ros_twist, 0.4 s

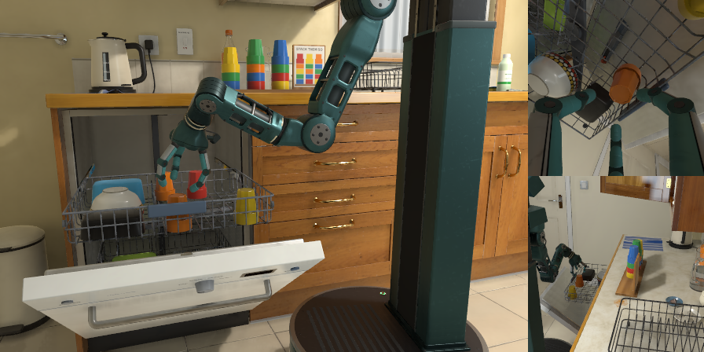R 553 -10 691, 32 -7 -95, -28 95 -16, 70, tips 0 -43 152, 38 22 152, -37 22 152. Base. Camera 440 983 890, -10 -98 -19, -99 11 -1

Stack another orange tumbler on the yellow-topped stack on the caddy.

twist: {linear: {x: 0.001, y: -0.006, z: -0.093}, angular: {x: 0.00, y: 0.00, z: 0.00}}
gripper: {position: 0.056}
thumb: {thumb_x: 0.000, thumb_y: 0.020, thumb_z: 0.000}
index: {index_x: -0.016, index_y: -0.011, index_z: 0.000}
middle: {middle_x: 0.016, middle_y: -0.010, middle_z: 0.000}
cmd_vel: {linear: {x: 0.000, y: 0.000}, angular: {z: 0.000}}
